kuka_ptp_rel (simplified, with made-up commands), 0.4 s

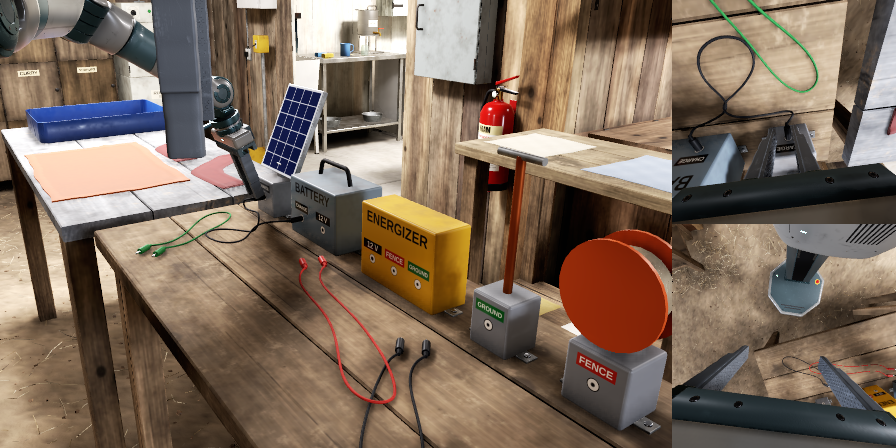R joints 126 26 -94 132 -57 79 -79, 357 -65 417, 0 0 -100, 0 100 0, 128. L joints 8 93 -47 67 113 -36 -7, 406 881 68, 31 15 -94, -43 90 0, 28. Torso joints 836. Base. Camera 398 -544 505, 14 93 -35, 99 -15 0

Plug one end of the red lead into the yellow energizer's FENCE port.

R: PTP_REL {A1 -0.05, A2 -0.18, A3 -0.10, A4 -0.24, A5 -0.03, A6 0.01, A7 -0.10}
L: PTP_REL {A1 11.35, A2 1.41, A3 -5.08, A4 16.80, A5 -28.44, A6 -6.04, A7 46.17}
